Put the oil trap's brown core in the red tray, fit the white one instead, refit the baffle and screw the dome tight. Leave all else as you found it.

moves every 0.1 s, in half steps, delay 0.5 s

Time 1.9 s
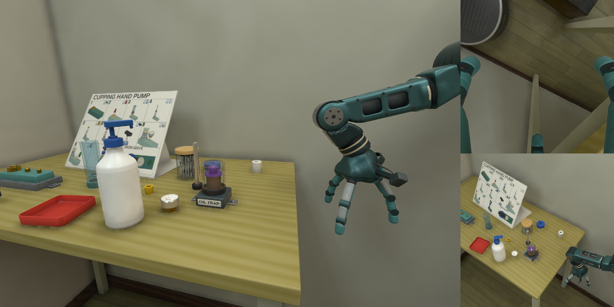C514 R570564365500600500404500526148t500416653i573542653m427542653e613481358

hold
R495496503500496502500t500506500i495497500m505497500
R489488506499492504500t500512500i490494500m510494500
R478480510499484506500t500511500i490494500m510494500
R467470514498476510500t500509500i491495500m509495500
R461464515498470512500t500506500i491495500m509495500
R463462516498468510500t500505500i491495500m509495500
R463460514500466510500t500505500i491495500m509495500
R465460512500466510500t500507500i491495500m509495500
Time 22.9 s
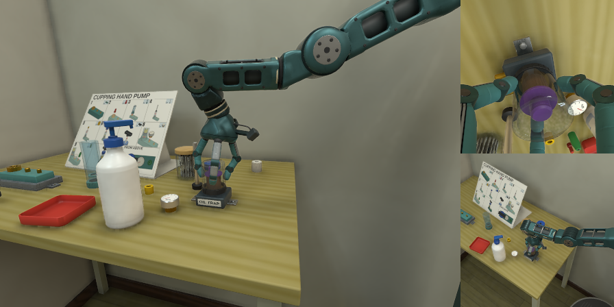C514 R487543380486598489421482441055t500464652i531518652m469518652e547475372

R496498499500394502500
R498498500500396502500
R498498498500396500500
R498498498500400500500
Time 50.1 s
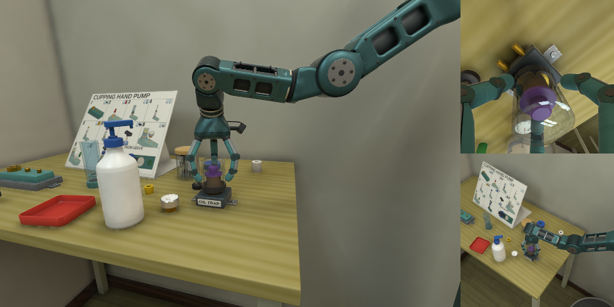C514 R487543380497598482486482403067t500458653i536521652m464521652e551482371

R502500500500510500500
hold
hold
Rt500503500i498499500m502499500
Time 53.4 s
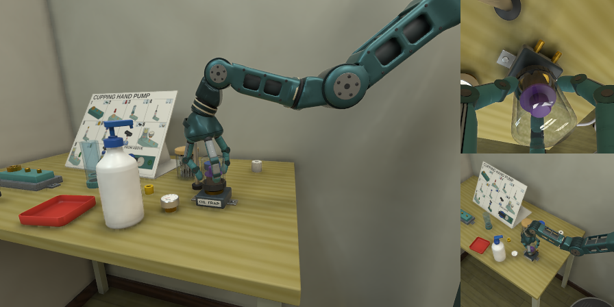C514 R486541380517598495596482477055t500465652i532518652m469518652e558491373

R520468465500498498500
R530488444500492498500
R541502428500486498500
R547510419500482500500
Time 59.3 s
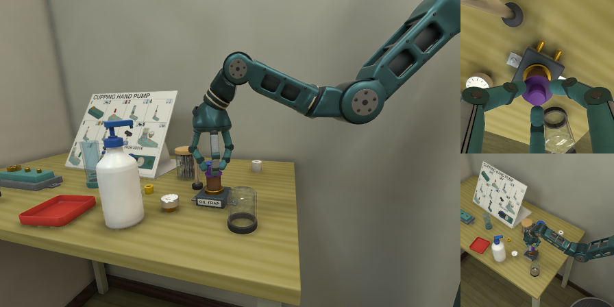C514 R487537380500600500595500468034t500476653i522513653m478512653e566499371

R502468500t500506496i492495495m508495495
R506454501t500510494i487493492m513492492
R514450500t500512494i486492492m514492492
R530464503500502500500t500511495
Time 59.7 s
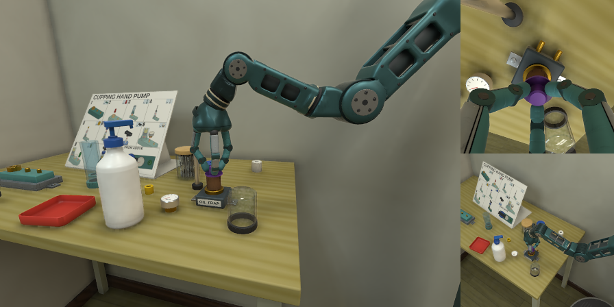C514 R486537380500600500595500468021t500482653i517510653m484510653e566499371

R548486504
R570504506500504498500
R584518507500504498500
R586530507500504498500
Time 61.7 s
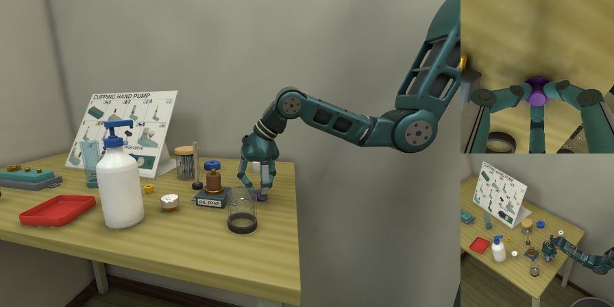C514 R516556382500600500593500464018t500483652i516509652m485509652e596515370

Rt500499500i501501500m499501500
Rt500498500i501501500m499501500
Rt500498499i502501499m498501499
R500496500t500494499i505503499m495503499
R500484500t500489500i509505500m491505500
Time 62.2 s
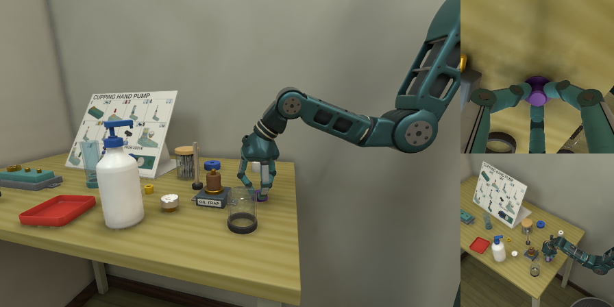C514 R516556382500600500593500464020t500482653i516510653m484509653e596515370

R498466500t500487500i511506500m489507500
R498440500i508505501
R494422499m495503500
R482422499496502501500
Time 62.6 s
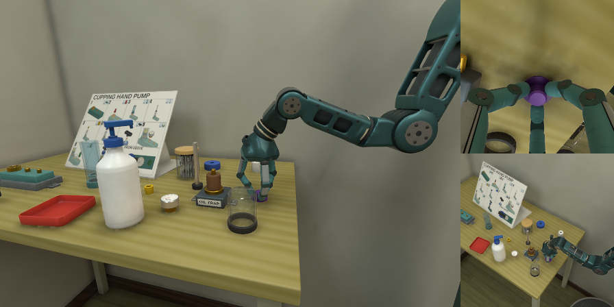C514 R516556382500600500593500464024t500480652i518510652m482510652e596515370

R466432498493504503500
R441448498489508506500
R423464496484510507500
R414478495482512507500
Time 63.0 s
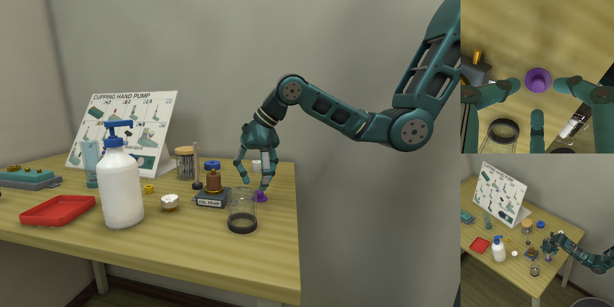C514 R516546382500600500593500464049t500467652i528516652m472516652e594514371

R414488495484512507500
R430502496486510508500
R450516497491506506500
R472538499495504503500
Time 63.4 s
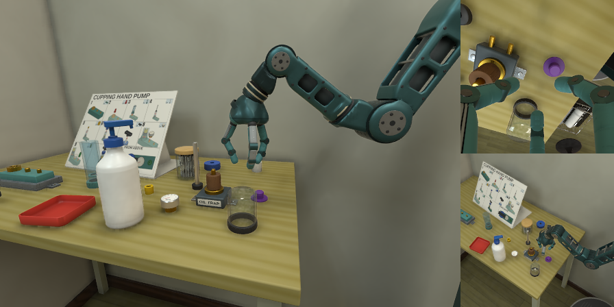C514 R506533381496600494591501460051t500466652i529517653m471517652e583510372

R488552500497502504500
R496550499
R500538500
R500522500500500500500
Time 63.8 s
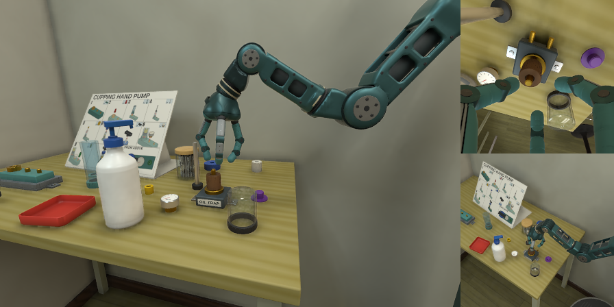C514 R489532380491598483588500453051t500466652i529517653m471517652e571502374

hold
R500498500
hold
Rt500502501i497498500m502499501
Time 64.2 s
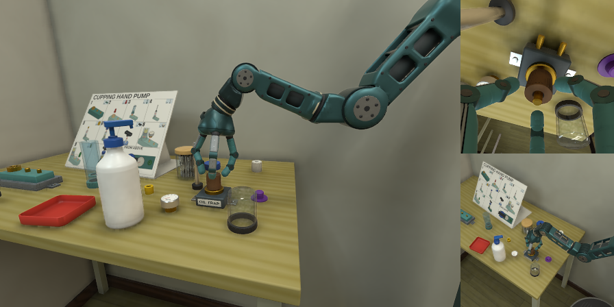C514 R486541380489598481588500452051t500466652i529517653m471517652e571502375

Rt500504501i495497500m504498501
Rt500504500m504498500
Rt500506500i495497500m505497500
Rt500506500i495497500m505497500
Rt500505500i495497500m505497500
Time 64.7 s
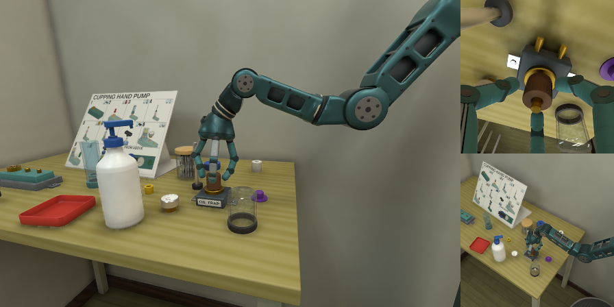C514 R486543380489598481588500452051t500466652i529517653m471517652e572503374

Rt500505500i495497500m505497500
Rt500503500i499499500m501499500
R500498500t500504498i494497497m506496497
R500482500t500508496i489493494m512493494
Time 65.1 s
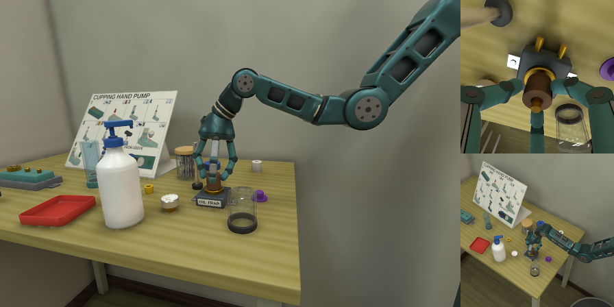C514 R486543380489598481588500452040t500472653i524514653m475514653e572503374

R500460500t500511495i485491492m516491492
R500440500m514492493
R500426500
R500418502500502500500
R502418511500506500500
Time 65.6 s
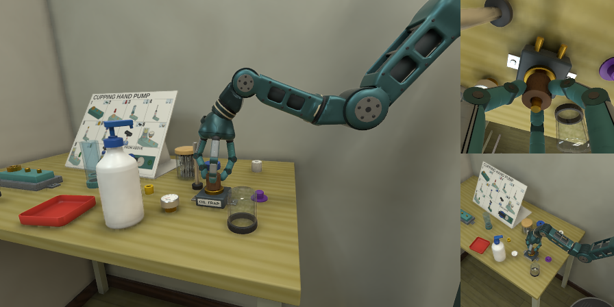C514 R487543380490598481588500452033t500475653i521512653m478513653e571502374

R507424532500516498500
R511432553500526498500
R513438565500532500500
R514444570500534500500
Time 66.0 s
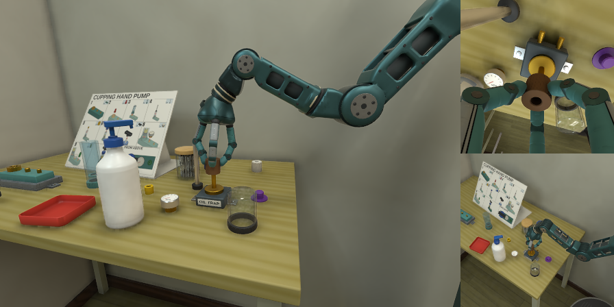C514 R486529380489598481587501451031t500476652i520512652m479512652e567499375

R516448570500534498500
R513452563500532500500
R510464546500526500500
R507476532500518500500
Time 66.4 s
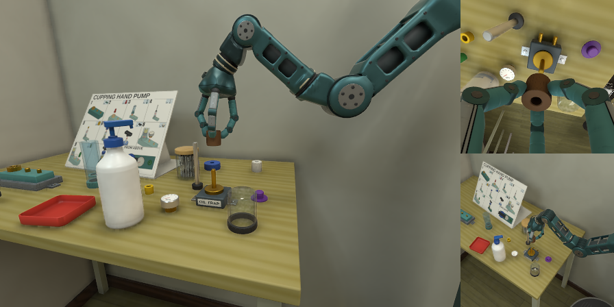C514 R488512388486598483579501439031t500476652i520512652m479512652e562494379

R503488515
hold
R500500500
hold
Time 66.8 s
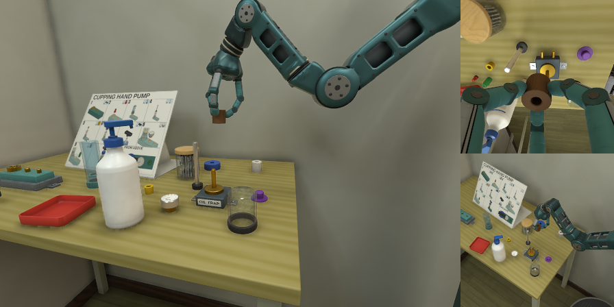C514 R491501403482598487562501421031t500476652i520512652m479512652e559490385

hold
B506500503
B517500508
B530500514
B541501519
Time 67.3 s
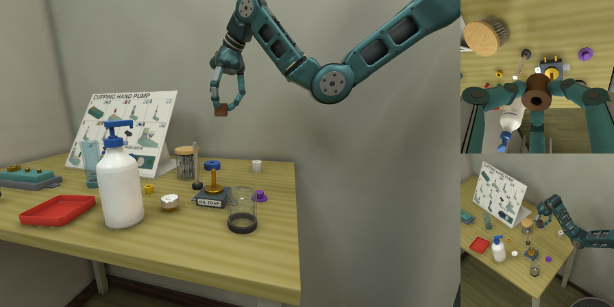C514 R492499406482598488557500418031t500476652i520512652m479512652e558489386

B549501524
R490506500 B556501526
B561501528
B564502530
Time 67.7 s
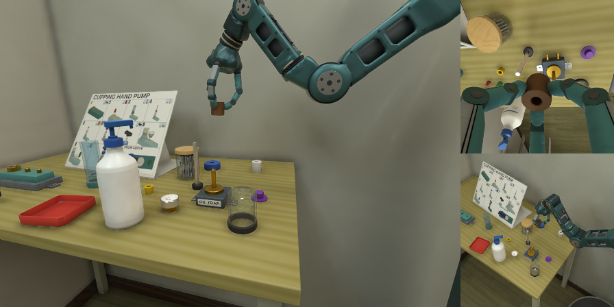C514 R486498404481597488559501420031t500476652i520512652m479512652e552489386

B563502531
B560502529
B556501526
B549501522
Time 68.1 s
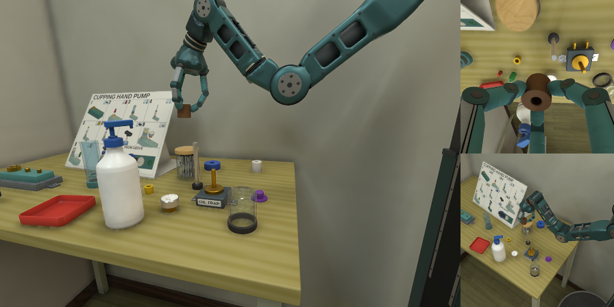C514 R462499401483598486565500424031t500476652i520512652m479512652e534489387

B540501519
B528501515
R508494501 B517500508
hold
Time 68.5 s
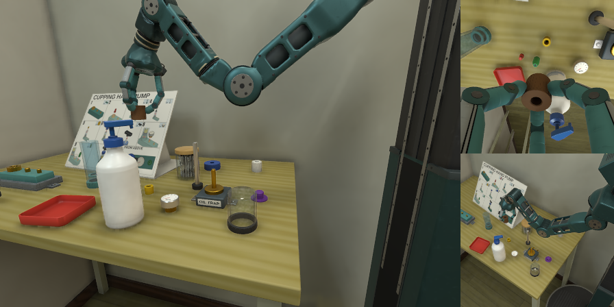C514 R430500393485598484572500431031t500476652i520512652m479512652e500489387

hold
hold
hold
Ri487491493m513492494
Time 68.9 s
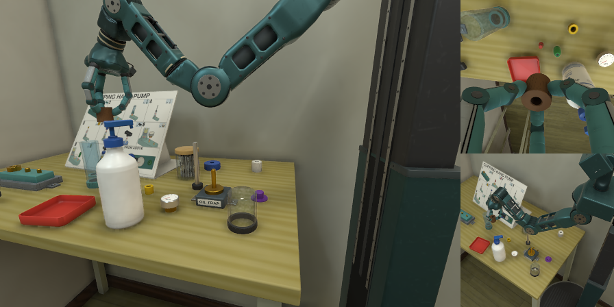C514 R416500389486598484575500434031t500476652i520512652m479512652e487489385

Ri487491493
Ri487491493
Ri487491493
Ri487491493
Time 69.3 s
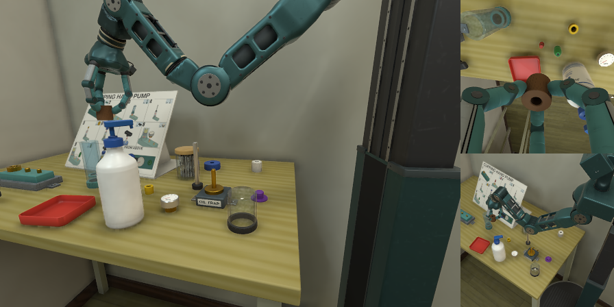C514 R418499389485598484575501434031t500476652i520512652m479512652e487489386

Rt500511495i487491493
R498504498500498500500i487491493
R491514492500494500500i487491494
R483526483500488500500t500511496i487491494
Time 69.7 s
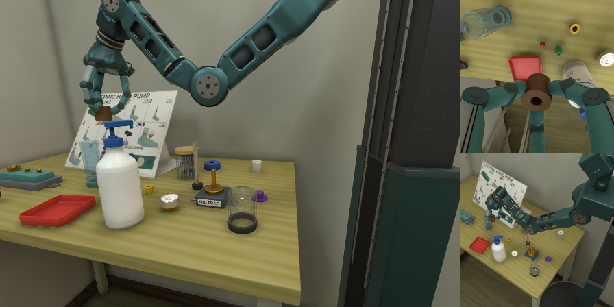C514 R417499389485598484575500434031t500476652i520512652m479512652e487489385

R474542473500480500500i487491493
R468554466502474500500i487490493
R463562459502470500500i487490493
R461564456500468500500i487490494
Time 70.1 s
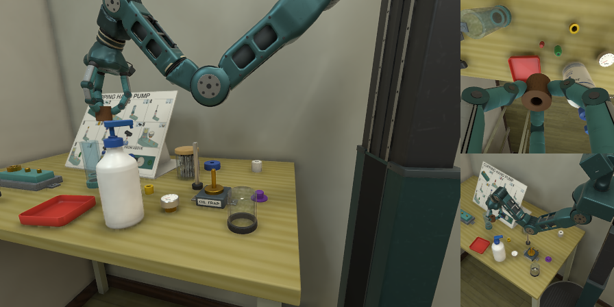C514 R416500388486598484577501436031t500476652i520512652m479512652e487489385

R459566458500468500500i487490493
R458566460500470502500i487490493
R462568461498472502500i487490493
R468570464498474502500i487490493
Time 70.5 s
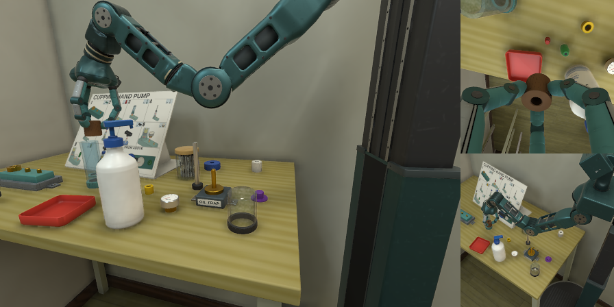C514 R410512381489598482587501451031t500476652i520512652m479512652e487490383

R474570473498480502500i487490493
R482564485500488502500i487490493
R491550492500494502500i487490493
R496532497i487490493
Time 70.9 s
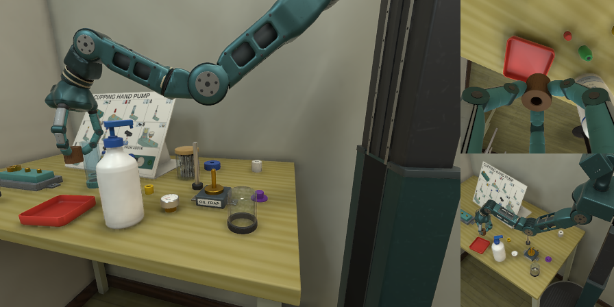C514 R401526372495598480596499472031t500476652i520512652m479512652e485487381

R500514500i487490493
R500502500500500502500i487490493
R500500500i487490493
Ri487490493
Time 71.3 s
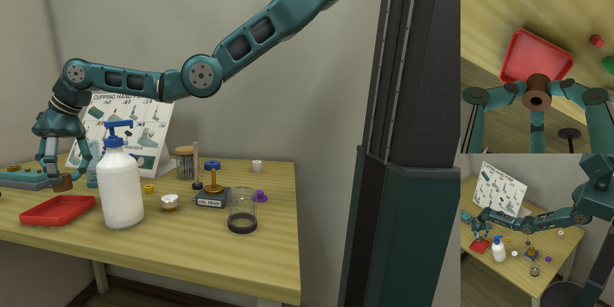C514 R397540368497598479599499483031t500476652i520512652m479512652e482483380

R500504500i487490493
R500516500i487490493
R500530500i487490493
R500536502i487490493
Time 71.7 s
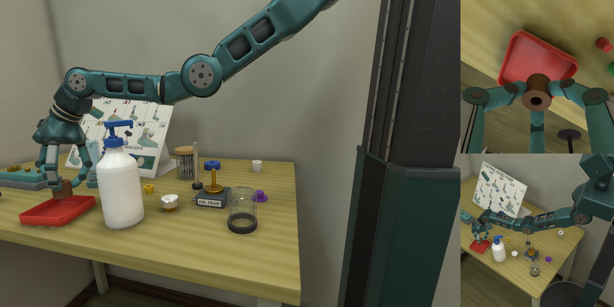C514 R397542368496598478599500483031t500476652i520512652m479512652e483484380

R500534502i487490493
R500528500i487490493
R500518500i487490493
R500508500i487490493
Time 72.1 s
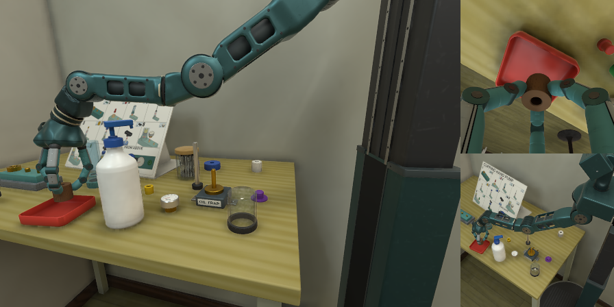C514 R397545368496598478599500483031t500476652i520512652m479512652e483484380

Ri487490493
Ri487490494
Ri487490494m513493495
Rt500507497i491493496m508495497
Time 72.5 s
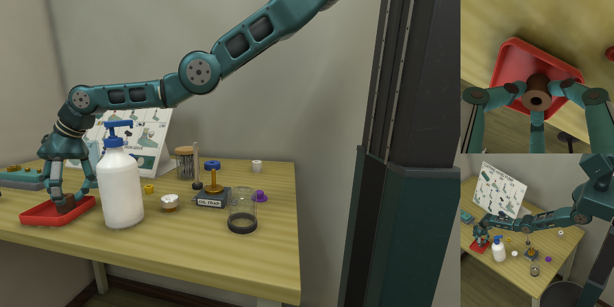C514 R397552368496598478599500483031t500476652i520512652m479512652e481482380

Rt500502499i498498499m502499499
Rt500499500i501500500m500500499
Rt500499500i501501500m499500500
Rt500498500i502501500m499501500
Rt500498500i502501500m498501500
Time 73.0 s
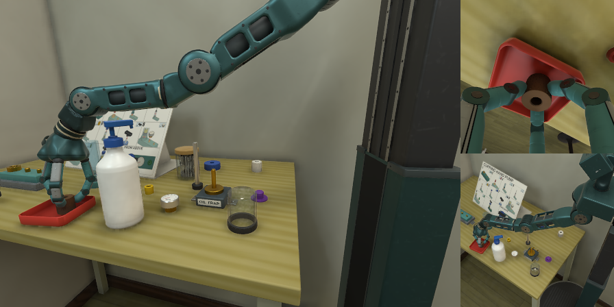C514 R397552368496598478599500483031t500476652i520512652m479512652e481482380

R500496500t500493500i507504500m494503500
R500480500t500492500i507504500m493504500
R500460500
R502440502
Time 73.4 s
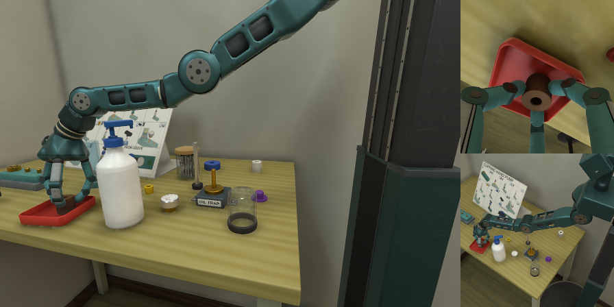C514 R397552368496598478599500483034t500475652i522513653m477513652e481482380

R509426508502504498500
R523424520505510497500
R537430531507516493500
R551442546512522492500
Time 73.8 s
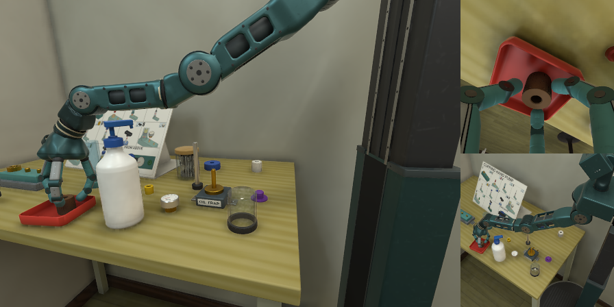C514 R397549368496598478599500483049t500467652i528516653m472516653e482483380

R560450553514528492500
R565452558514530492500
R563454558514528492500
R560458553513528494500
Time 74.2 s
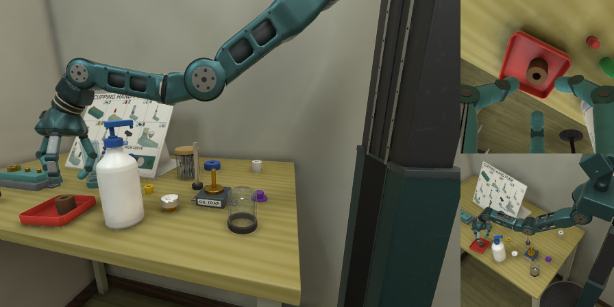C514 R399536370496598480598500479052t500466652i530517653m470517653e485486381

R553462546513524494500
R538472535511518496500
R524482523507512497500
R510492512
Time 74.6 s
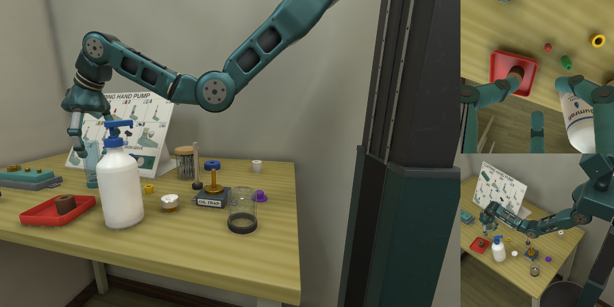C514 R414522383497600491591499458053t500465652i530517653m470517653e491494382

hold
hold
hold
B499500499
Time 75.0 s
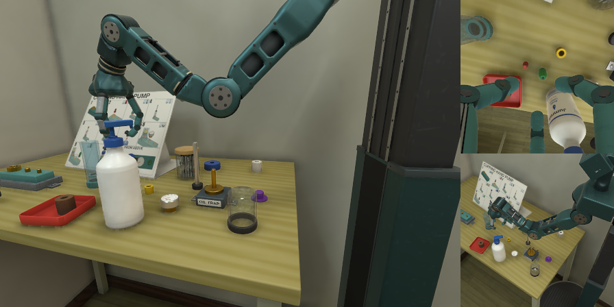C514 R424515392499600499583501444053t500465652i530517653m470517653e493496383

B492500496
B481500491
B469500484
B458501478
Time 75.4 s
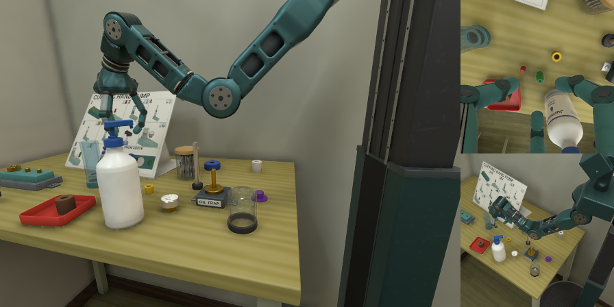C514 R424514393499600500582500443053t500465652i530517653m470517653e493495383

R512494500 B449501473
B442502472
B438502471
B436502471
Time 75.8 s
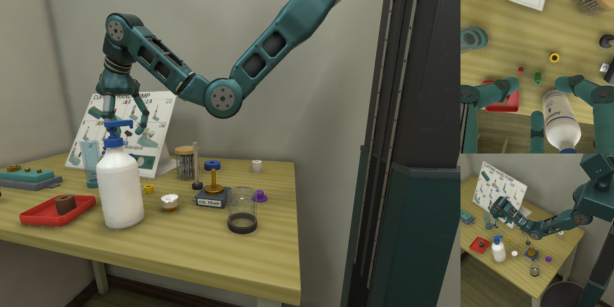C514 R429515394500600500581500442053t500465652i530517653m470517653e500495384

B437502471
B440502471
B444502474
B451501478
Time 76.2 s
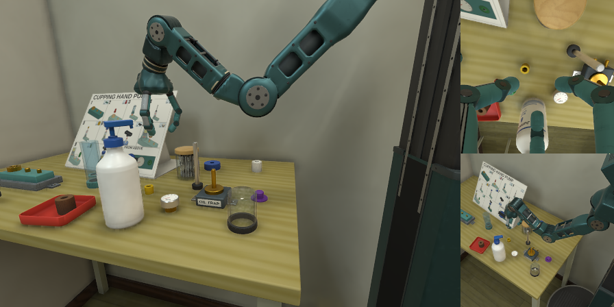C514 R455514401500600500576500435053t500465652i530517653m470517653e525495385

B461501483
R494502499500500498500 B472501487
B483500493
hold
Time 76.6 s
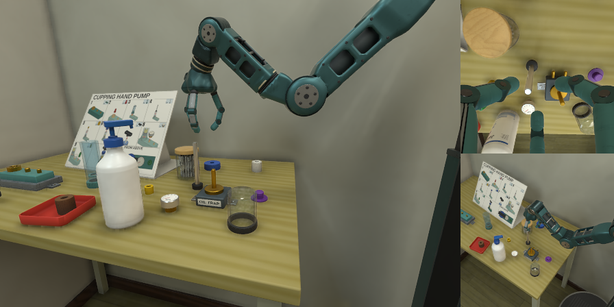C514 R484514406499600500570500429053t500465652i530517653m470517653e552495384

hold
hold
hold
hold
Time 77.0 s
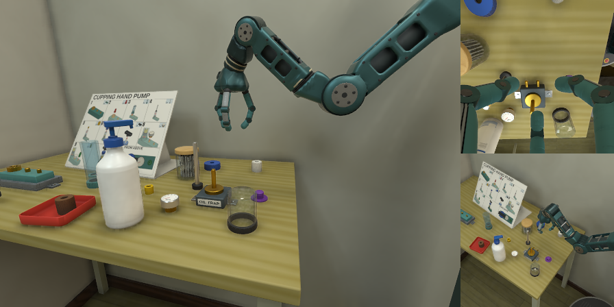C514 R501514407499600500566501425053t500465652i530517653m470517653e565495382

hold
hold
hold
hold
